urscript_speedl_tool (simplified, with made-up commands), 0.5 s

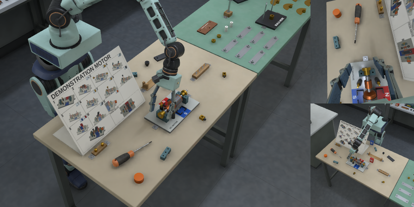R 25 1207 1166, -19 93 -32, -86 0 51, 74. Base. Camera 1301, 0 71 71, 100 0 0

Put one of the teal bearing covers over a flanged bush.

speedl(in_tool([0.119, -0.094, 0.052, 0.35, -0.54, -1.58]), a=5)
rq_move(118)
set_base([0.000, 0.000, 0.000])
